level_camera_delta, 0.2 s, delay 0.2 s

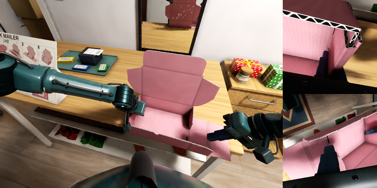R 232 407 208, -54 82 22, -78 -58 26, 0. L -26 483 372, 15 89 42, -95 1 31, 9. Base. Head 0 45. Camera 1312, 0 71 71, 100 0 0

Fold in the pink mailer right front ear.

R486545452505500517501 L500502499499500500496 E501500
